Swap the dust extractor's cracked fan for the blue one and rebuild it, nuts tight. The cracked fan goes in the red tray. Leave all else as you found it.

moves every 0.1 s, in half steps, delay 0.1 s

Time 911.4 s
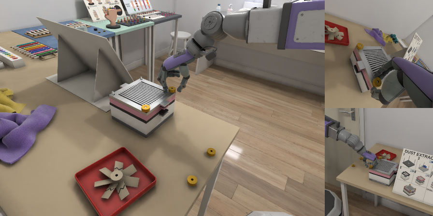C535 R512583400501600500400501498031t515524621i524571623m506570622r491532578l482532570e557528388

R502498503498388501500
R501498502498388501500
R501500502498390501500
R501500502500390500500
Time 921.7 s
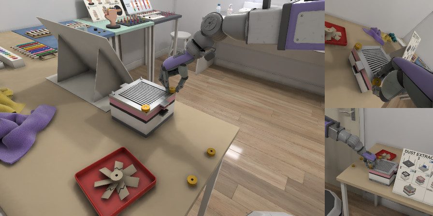C535 R511584400501600499404501529016t514531622i524562623m507563623r492528566l483531557e558528379

R503500498502592499500
R502500499502592499500
R502500499502598499500
R502500499502606499500
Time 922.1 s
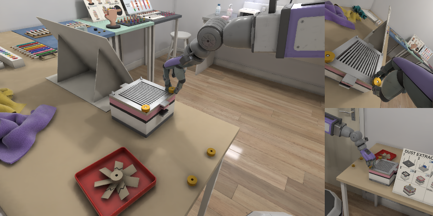C535 R511584400500600499437501577016t514531622i524562623m507563623r492528565l483531556e553528369

R502500499502610499500
R502498499502612499500
R502498499501612497500
R503498501501610497500t506521492r500501498
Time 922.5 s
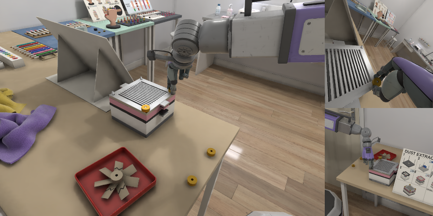C535 R511584400498600500521501598016t513531622i524562623m507563623r492528565l483531556e530529363

R502498499501610497500
R502498499500610496500
R500500500498610497500
R500500500499606498500
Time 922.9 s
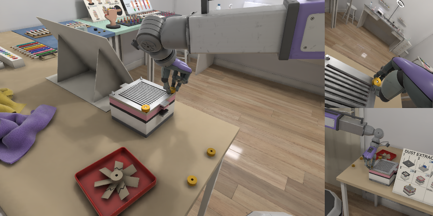C535 R512584400499600501579501562017t515531622i524562623m507563623r492529565l483531556e515529370

R500498500499570498500
hold
hold
hold
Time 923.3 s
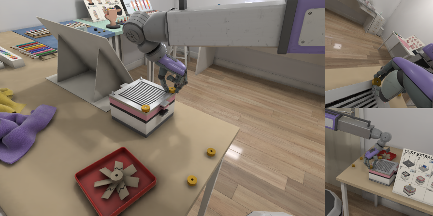C535 R511584400500600501599500515016t515531622i524562623m507563623r492529565l483531556e507530381

R502496499499498498500t502512496i499494499m499494498r500500499
R502496499500486500500t500501500i500499500m500499500r500500499l500500501
R502496499500450500500t500499500i500501500m500501500r499500500l500500499
R503496501500412500500r499500500l501500500
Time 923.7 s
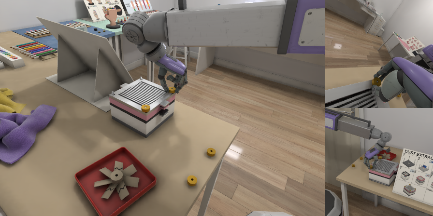C535 R511584400500600500598500519018t515530622i525562623m506563623r492529565l483531556e507530380

R503496501500394500500t500499499i499500500m500501499r500500499l501500500
R502496499500390500500i500501500r501500500l500500501
R502498499501388502500t499496500i500504500m500504500
R502498499501390502500t499494500i500509499m500506500r500501504l499500502
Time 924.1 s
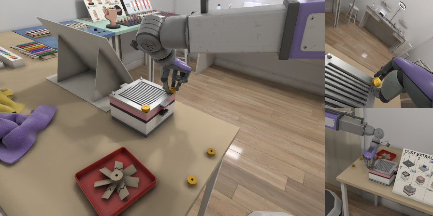C535 R511584400501600499562500578022t516528622i524564623m506565623r492529565l483531556e520529367

R503498501501388502500t500496500i499508499r499501506l500500506
R503498501501390502500t500499500i499504499r499501509l500500510
R504498500499390503500i499500500r499502508l500501508
R503498498499390503500r500501506l500501508
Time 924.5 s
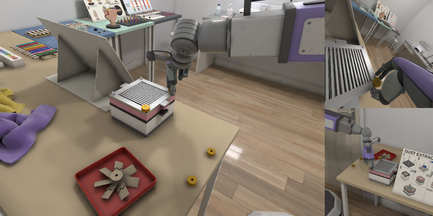C535 R511584400501600499487501599033t515523622i524572622m506571623r492530571l483531562e540528363

R504498500499396503500r500501503l499501506
R504498502500404504500r500500502l500500504
R502498503500406504500l500501502
R502498503499406503500
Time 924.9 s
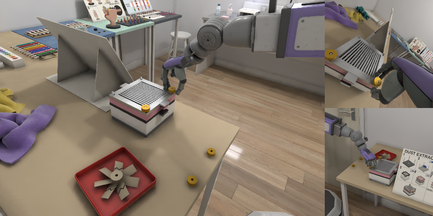C535 R512584400501600500417501556032t515524622i523571623m506571623r492531578l482532570e557528375

R501498502498402501500
R501498502497396502500l500500501
R501498502497392502500
R501496502497390502500
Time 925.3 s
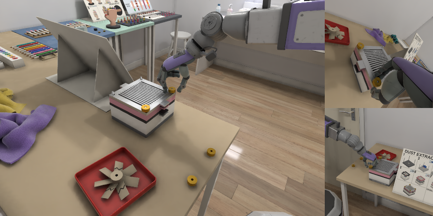C535 R512584400501600501400501496032t515524622i523571623m506571623r491531578l482532570e557528388

R501496502498390501500
R500498500497388499500
R501500502497390499500
R501500502497388499500
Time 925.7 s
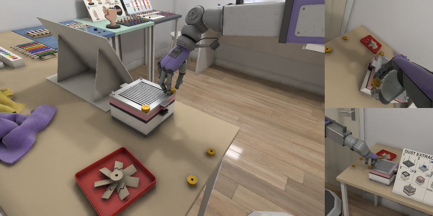C535 R512584400500600502433501425032t515524622i523571623m506571623r491531578l482532570e545529405

R500498500496390498500
R500498500498390497500
R500500500499408498500
R500498500499448498500
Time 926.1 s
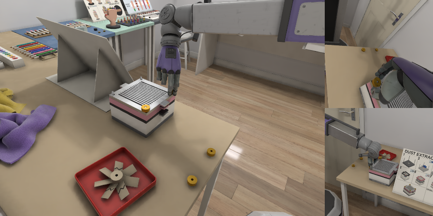C535 R511584400499600500516501401032t515524622i523571623m506571623r491531578l482532570e521530411

R502498499499482498500
R503498501
hold
Rt500502500i500499500m500498500
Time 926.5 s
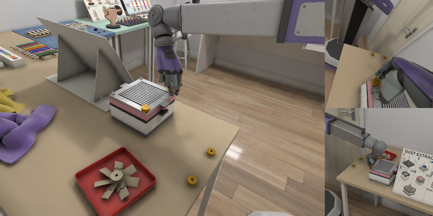C535 R511584400500600500531500405032t515524622i523571623m506571623r491531578l482532570e519530410

Rt500505500i500496500m500496500
Rm500496500
Rt500504500i500496500m500496500
Rt500504500i500496500m500496500
Rt500504500i500496500m500496500
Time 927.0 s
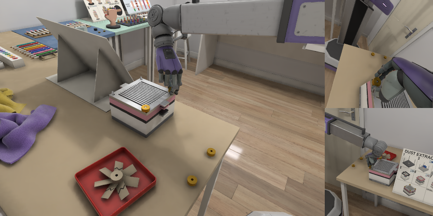C535 R511584400500600500531500405023t515528622i523567623m506566623r491531578l482532570e519530410

Rt500499500i500496500m500496500
Rt501506498i500498499m500498499
Rt502517494i499493498m500493497r500499496l501500498
Rt503527489i498488497m499489495l502499496
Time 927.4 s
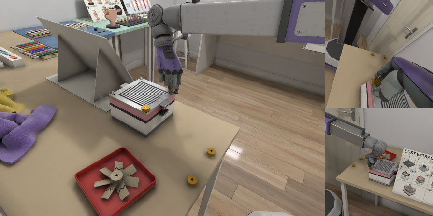C535 R511584400500600500531500405020t515529622i524565623m506564623r491531578l482532570e519530410

R502498499500510500500t503528488i498486496m499487494r500499496
R502498499500550500500r500499496l502499496
R503498498500588500500i498485496r500499496l501499496
R503498498500608500500r500499496l501499496
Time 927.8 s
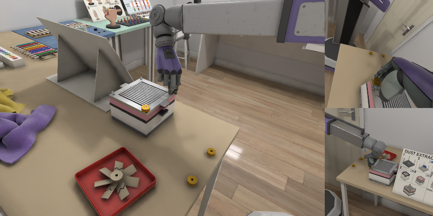C535 R511584400500600500517500401016t514532621i524564623m506562622r492530575l483531566e522530411

R502498499500614500500t505527488i498486496m500489495r500499496l501499496
R502498499501614502500r500499496l501500497
R502498499501612502500r500499496l501500497
R502498499501612502500r500499496
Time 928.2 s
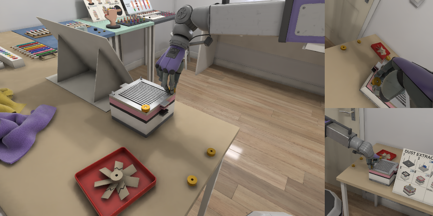C535 R511584400501600500440501420016t514531622i524563623m506562622r492529570l484530561e542529408

R502500499501612502500
R503500498501610502500r500500496l500501499
R503498498503610501500
R502498499503604501500
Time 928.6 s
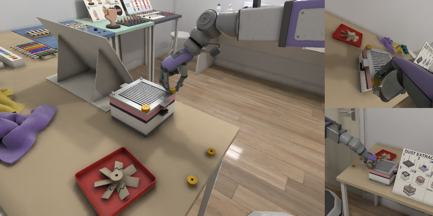C535 R512584400501600499401501488016t514532622i524563623m506562622r492528567l484530558e556528391

R501500497504596502500
R501498497504566502500
R500498500503530501500
hold
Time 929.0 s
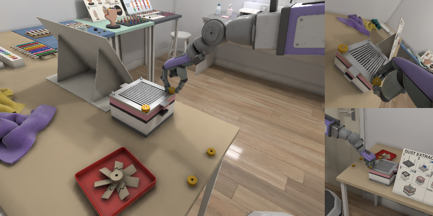C535 R512584400500600500414500551016t513532621i524564623m506563622r492528566l483531557e557528375

Rt507524490i498487496m500489496r500501497l500500499
Rt507525489
Rt506519493i498490497m500492497
R500498500500506500500t506523491i497488497m499490496l501500501
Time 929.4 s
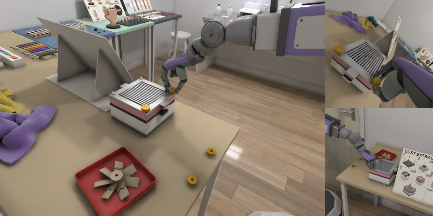C535 R512584400500600500416500554016t514532621i524563623m506562622r492529564l483531556e557528374

R500498500500524500500t506525489i497486496m499489495
R502500499500540500500t507527488i498485496m499488495
R502500499500546500500
R500498500501542502500l500500501
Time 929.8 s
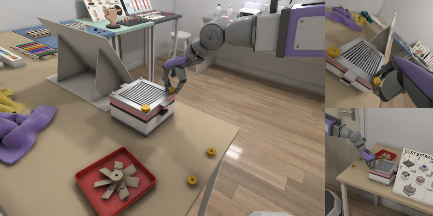C535 R512584400500600500425500566016t515532622i524564623m506562622r492529564l483531556e555528371

R500498500501524502500i497484495
R500498500500508500500
hold
hold
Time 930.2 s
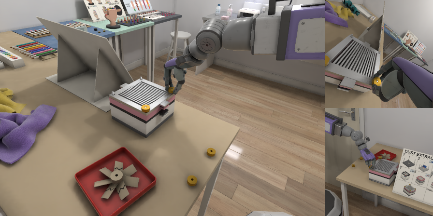C535 R512584400500600500439500579016t516532622i524563623m505562622r492529564l483531556e553528368

R500498500500512500500
R500498500500524500500
R500498500500528500500
R500498500500528500500
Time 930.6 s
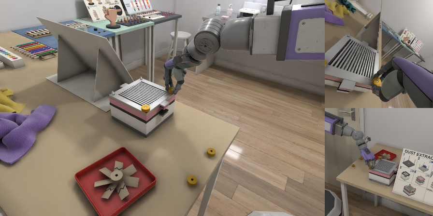C535 R512584400500600500446500584016t516532622i524564623m505561622r492529564l483531556e551528367

R500498500502518499500t504527488
hold
hold
R500498500498512501500
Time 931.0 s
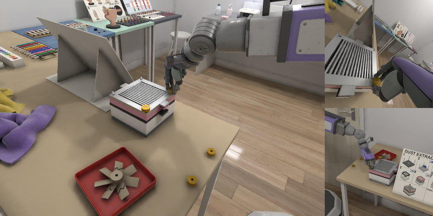C535 R512584400500600500457500590016t515532622i524563623m505562622r492529564l483531556e549528365

R500498500498524501500
R500498500500528500500
R500498500502526499500
R500498500500518500500
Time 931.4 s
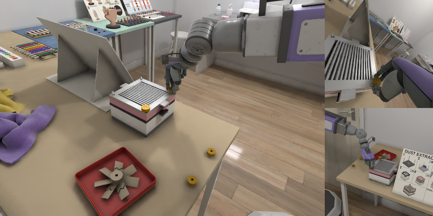C535 R512584400500600500469500595016t514532622i524563623m505562622r492529564l483531556e546528364

hold
R503498501500502500500
hold
R501498502500502500500
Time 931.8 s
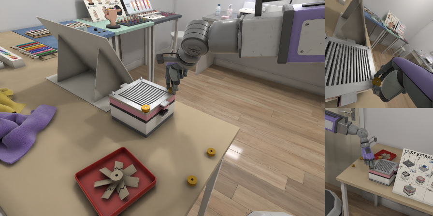C535 R512584400500600500477500597016t514532622i524563623m506562622r492529564l483531556e544528363

R501498502500512500500
R500498500500522500500
R500498500500528500500
R501498502500528500500t508527488
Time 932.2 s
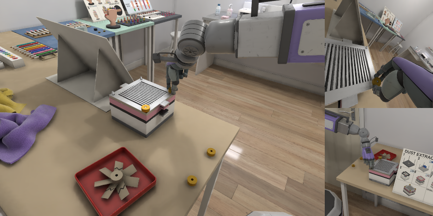C535 R511584400500600500487500599016t513532622i524563623m506562622r492529564l483531556e542528363

R501498502500518500500
hold
hold
R500498500500512500500
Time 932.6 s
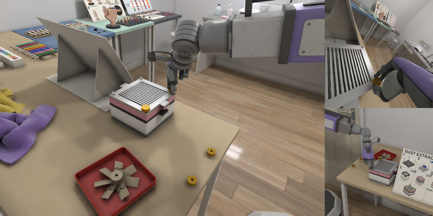C535 R512584400500600500497500600016t513532622i524563623m506562622r492529564l483531556e538529362

R500498500500524500500
R501500502500528500500
R503500501500528500500t512527487i497485495
R503498501500518500500
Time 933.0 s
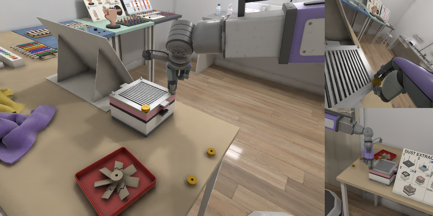C535 R511584400500600500515500599016t511532621i524563622m506563623r492529564l483531556e534529362

R503498501500508500500
hold
hold
R501498502500512500500
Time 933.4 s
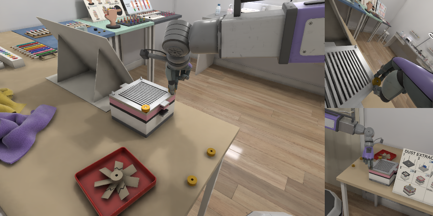C535 R511584400500600500518500598016t512532621i524563622m506563623r492529564l483531556e533529362

R501498502500524500500t513527487i497484495
R501498502500530500500
R501498502500528500500
R501498502500518500500
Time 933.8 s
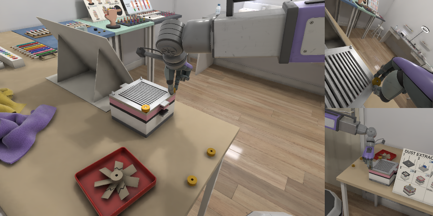C535 R512584400500600500533500594016t513532621i524563622m506563622r492529564l483531556e529529363

hold
hold
R501498502500514500500
R501498502500524500500
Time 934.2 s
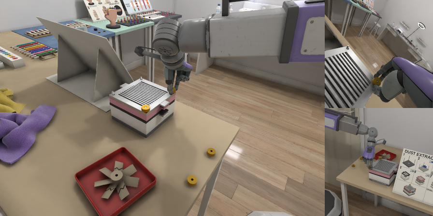C535 R512584400500600500538500592016t513532621i524563622m506563622r492529564l483531556e527529363

R501498502500530500500
R501498502500528500500t514528487m500487494
R501498502500518500500
R501498502500508500500
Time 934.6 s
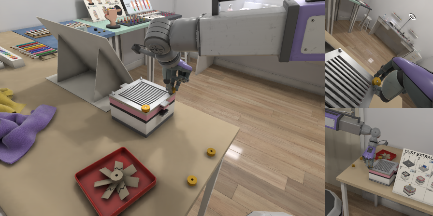C535 R512584400500600500556500583016t512532621i524563622m507563623r492529564l483531556e522529365

hold
hold
R501500502500514500500
R501500502500524500500t516528486i496484495
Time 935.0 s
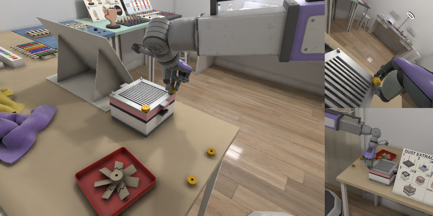C535 R512584400500600500557500582016t513532621i524563622m507563623r492529564l483531556e522529365

R501500502500530500500
R501500502500528500500
R501500502500518500500
R501500502500508500500
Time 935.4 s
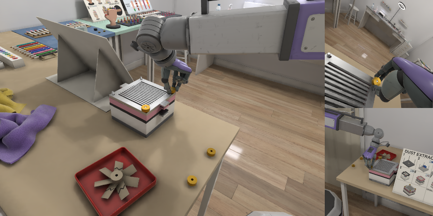C535 R512584400500600500571500570016t514532621i523564623m507563622r492529564l483531556e518529368

hold
hold
R499500503500514500500
R499500503500526500500
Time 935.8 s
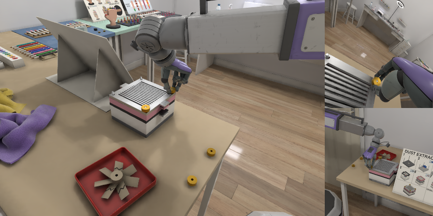C535 R512584400500600500573500569017t514532621i523564623m507562622r492529564l483531556e517529368

R499500503500530500500
R501500502500528500500
R502498503500518500500
hold
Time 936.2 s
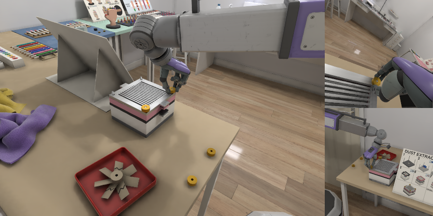C535 R512584400500600500584500554017t514532621i523564623m507563622r492529564l483531556e513529371

hold
R501500502500514500500
R501500502500526500500
R500498504500530500500
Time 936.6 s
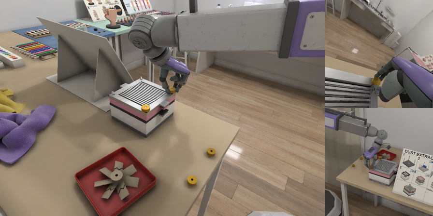C535 R512584400500600500588500548017t514532621i523564623m507563622r492529564l483531556e512530372

R500498504500528500500
R502498503500520500500
hold
hold
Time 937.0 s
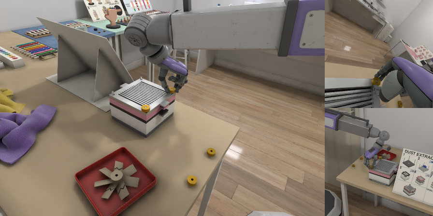C535 R512584400500600500594500534017t514532621i523564623m507563622r492529564l483531556e509530376

R502498503500514500500
R502498503500526500500
R502498503500530500500
R502498503500528500500
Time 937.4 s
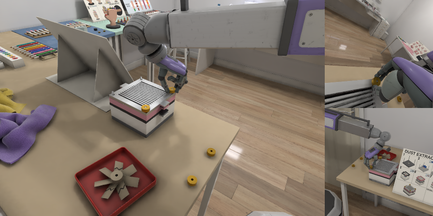C535 R511584400501600500597499524017t514531621i523564623m507563622r492529564l483531556e508530378

R502498503500520500500
hold
hold
R502498503499500503500t512522492i498488497m498490496
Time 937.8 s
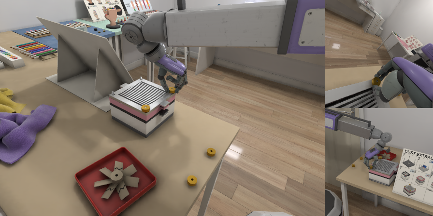C535 R511584400501600500599499514017t513532621i523563623m507563622r492529564l483531556e506530381

R502496503499490503500t505508498i499496499m499496499r500500499
R502496503500458500500t500499500i500501500m501500500r500500501
R501498502500424500500m501501500r499500500
R503498501500408500500t501499500i500501500r500500499
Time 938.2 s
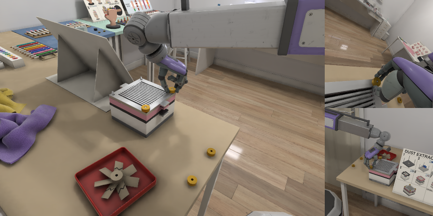C535 R511584400500600500594500535020t512530622i522565623m507564623r493529564l483531556e508529378

R503498501501404502500m500501500r500500499
R503498501501404502500t500498500i500502500m500503500
R502500499501404502500t500493499i500506500m500507499r500500503l500500503
R503500498501402502500i501505500m500506500r499501506l500500505
